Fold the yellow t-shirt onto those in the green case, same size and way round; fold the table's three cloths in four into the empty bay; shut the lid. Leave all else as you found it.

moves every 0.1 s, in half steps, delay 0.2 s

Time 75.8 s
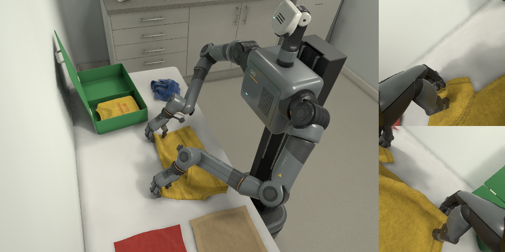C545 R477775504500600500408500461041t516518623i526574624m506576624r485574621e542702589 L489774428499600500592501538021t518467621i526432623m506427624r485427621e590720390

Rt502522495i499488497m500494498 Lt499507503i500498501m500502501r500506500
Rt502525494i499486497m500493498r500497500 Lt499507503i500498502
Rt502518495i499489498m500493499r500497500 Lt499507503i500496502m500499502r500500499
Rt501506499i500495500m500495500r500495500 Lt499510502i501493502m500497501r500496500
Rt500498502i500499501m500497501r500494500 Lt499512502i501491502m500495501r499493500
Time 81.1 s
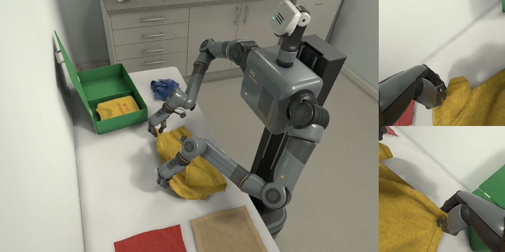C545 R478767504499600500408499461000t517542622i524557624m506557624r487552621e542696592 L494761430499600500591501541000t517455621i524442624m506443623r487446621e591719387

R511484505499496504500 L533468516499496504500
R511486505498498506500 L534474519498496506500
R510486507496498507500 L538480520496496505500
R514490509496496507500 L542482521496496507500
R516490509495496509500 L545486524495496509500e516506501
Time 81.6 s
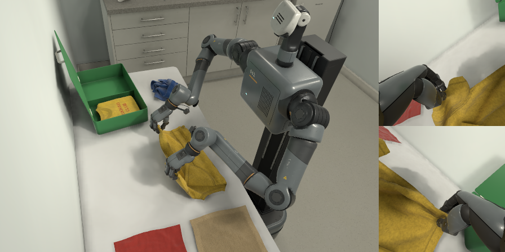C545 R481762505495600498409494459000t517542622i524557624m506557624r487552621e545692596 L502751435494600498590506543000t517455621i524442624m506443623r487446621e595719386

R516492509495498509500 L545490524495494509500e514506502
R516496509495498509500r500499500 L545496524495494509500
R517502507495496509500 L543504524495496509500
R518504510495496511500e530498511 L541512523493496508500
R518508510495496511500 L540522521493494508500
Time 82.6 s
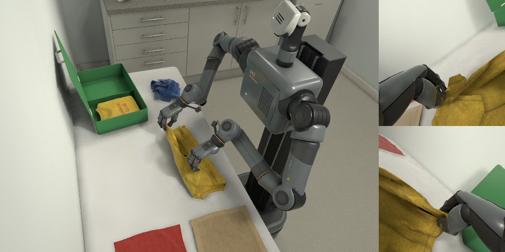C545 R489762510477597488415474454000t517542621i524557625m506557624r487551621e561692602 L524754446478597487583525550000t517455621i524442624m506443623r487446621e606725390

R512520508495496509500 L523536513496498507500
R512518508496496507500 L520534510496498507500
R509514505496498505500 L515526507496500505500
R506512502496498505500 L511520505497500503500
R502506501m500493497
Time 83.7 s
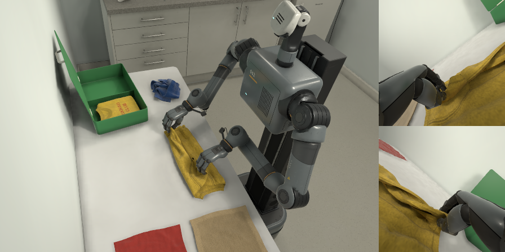C545 R493768512468593481420462453000t517542621i524557625m506557624r487551621e579702599 L532766450469593480579537549000t517455621i524442624m506443623r487446621e610728393

hold
R498500499499500502500 L498502499499500502500
R498502499499500504500
R496502499496500505500 L496502499499500504500
R494502498493500508500 L494502498498500506500
R493504496493500510500 L495504496496500505500
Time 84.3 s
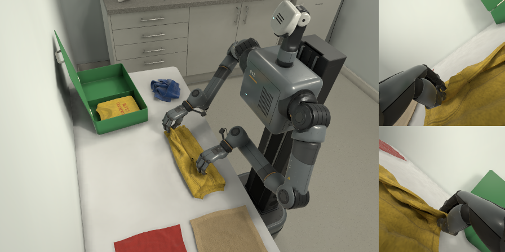C545 R493769512466592480421461453000t517542621i524557625m506557624r487551621e580703598 L532766450468593480578538549000t517455621i524442624m506443623r487446621e610728393

R493506496495500511500e550542461 L495506496496502505500
R491504495494500513500e558546449 L493506496496502505500
R492504500492500512500 L493504496496502505500
R494506500493500510500 L493504496496500505500
R496506499495500509500 L495504496498500506500
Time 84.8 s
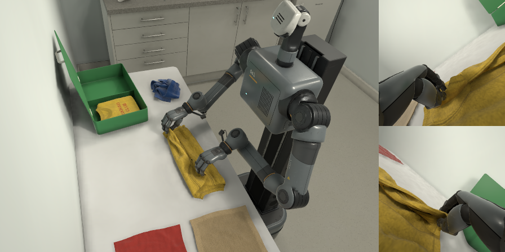C545 R491769511458587475425451455000t517542621i524557625m506557624r487551621e592713589 L530767449464590477577543548000t517455621i524442624m506443623r487446621e609728393

R496504499 L496502499499500504500
R498504501499502504500 L496502499
hold
R500500500
hold
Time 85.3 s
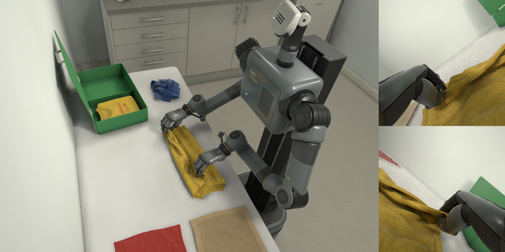C545 R489771510452583472428445457000t517542621i524557625m506557624r487551621e606723570 L529768448460589476575546547000t517455621i524442624m506443623r487446621e609728393

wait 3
Rt502517492i499486494
Rt502516493i499486495m500494497
Rt501511496i499490496m500496498r500502500 Lt502489496i499509497m500503499r500499500
R500498500501500498500t500499500i500497499m500500499r499506500 L500498500t501502501i500502500m500499501r500495500
R500498500501500496500t500491502i500504500m500504500r499510500 L502498501501500498500t500512503i500497501m500496501r499493500
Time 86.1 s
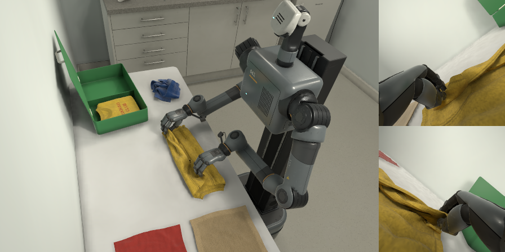C545 R489771510452583472428444458000t517542621i524557625m506557624r487551621e607724569 L528768449460589476575546547000t517455621i524442624m506443623r487446621e609728393

Ri500503500m500503501r499507500 L502498501t500512503
R502498501501500498500t500487502i501508500m500507501r499507500 L502498501501500498500t500514502i501493501m500494501r499494500
R504496501501500496500t500495501i500503500m500503500r500503500 L504498499503500497500t500505500i500498500m500498500r500499500
R506496502503500497500t500494500i500505500m500505500r499506500 L506498500t500506500i501495500m500495500r500495500
R505498504t500499500i500501500m500502500r500502500 L505496504t500501500i500499500m500499500r500499500
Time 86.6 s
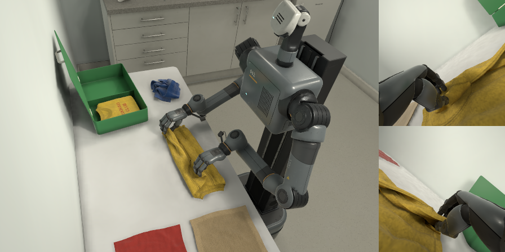C545 R490770511454584473427446458016t517531624i525563625m506563625r486562621e603722575 L529767449462589476576545547015t517469624i525437625m506437625r486437621e609728393

R505496504501500498500t500495500i500505500m500505500r500505500 L505496504501500498500t500505500i501494500m500495500r499494500
R506494502501498496500t500498500i500502500m500502500r500502500 L506498502t500502500i500498500m500498500r500498500
R506496502503498497500t500495500i500505500m500505500r500505500 L506498502501500496500t500505500i501495500m500495500r500495500
R507496504504500495500t500498500i500502500m500502500r500502500 L509498505t500502500i500498500m500498500r500498500e499498496
R516494509505500491500t500495500i500504500m500504500r500504500e445444565 L519496508504500493500t500505500i500495500m500495500r500495500e503498497
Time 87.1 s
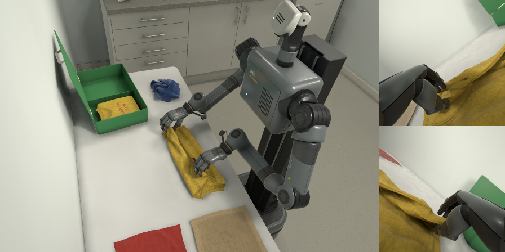C545 R491769511456586474426449456025t517526624i525567625m506568625r486568621e598716584 L531767449463590478577543547025t516474624i525433625m506433624r486432621e610728393

R521492515509500486500t500498500i500502500m500501500r500502500e432426571 L526496512508500488500t500501500i500499500m500498500r500499500
R524492518509500484500t500496500i500504500m500504500r500504500e433422561 L529496513509502484500t500504500i500496500m500496500r500496500
R522490517510498482500t500498500i500502500m500502500r500502500e435422549 L528496511509504484500t500502500i500498500m500498500r500498500
R517484513512496483500t500497500i500503500m500503500r500503500 L524488503509510486500t500504500i500497500m500497500r500497500
R510478507512494483500 L520482498509514486500t500502500
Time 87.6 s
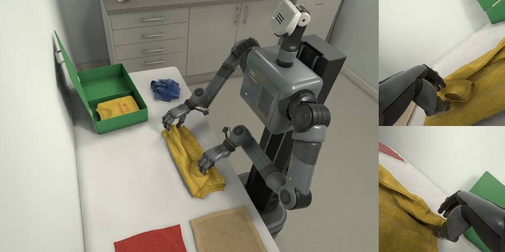C545 R496767515466592480421460453035t517521624i526573625m506573625r485573621e584701599 L537766452472595483581532549035t516479624i526428625m506427625r485427621e612728392

R507474504511492485500t500498500i500502500m500502500r500502500 L516478490506516487500t500502500i500498500m500498500r500498500
R503472503509492486500 L512476487505514489500
R501476502507494490500 L508478488505510491500
R502482501504498493500 L505484491504508495500
L502490494
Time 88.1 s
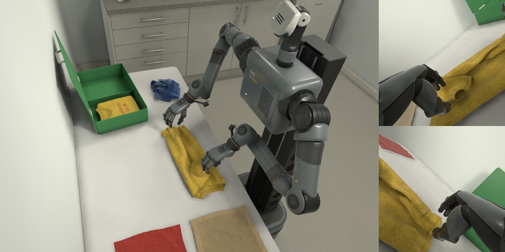C545 R499761517480597487419476446041t517518624i526575625m506575625r485576621e567680606 L541761451482598492590519540040t516481624i526425625m506424625r485424621e615723386

R500496500501500498500 L500496500501502498500
hold
hold
hold
R500490500e498490499 L501490498e496488499
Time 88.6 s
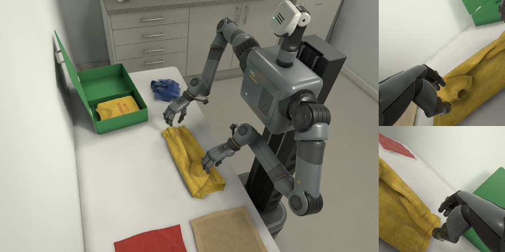C545 R499760518483598488419479445041t517518624i526575625m506575625r485576621e562674606 L542759450484599494591517537040t516482624i526425625m506424625r485424621e616721383

R500474500e498472499 L500474500e497472497
R500458500e498458499 L500458500e498460499
R500450500e500450500 L502450501e500458500
R500450500e500450500 L502450501e500458500
R502456499e500456500 L500456500e500458500
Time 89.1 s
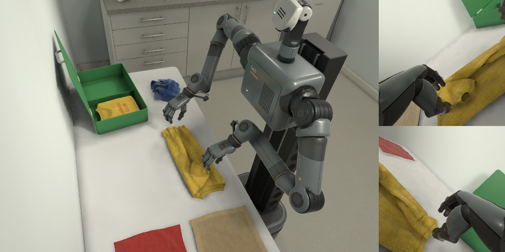C545 R499753517483598488419479445041t517518624i526575625m506575625r485576621e562669606 L542753450484599494591517537040t516482624i526425625m506424625r485424621e616716383

R501468498e502470499 L500470500e502458501
R500484500 L500486500e502472501
L500496500
hold
hold
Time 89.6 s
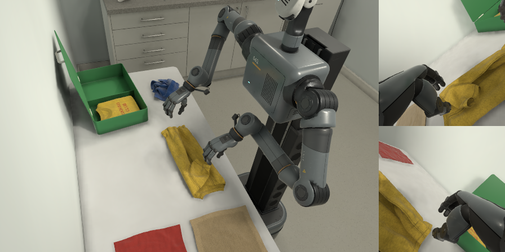C545 R499745517483598488419479445041t517518624i526575625m506575625r485576621e562659606 L542745450484599494591517537040t516482624i526425625m506424625r485424621e616705383

hold
R500500487500494500500 L501500496500504500500
R500500473502490499500 L504500493501510498500
R498500458504484499500 L505500489499516498500
R498498445505478497500 L507500485499520496500
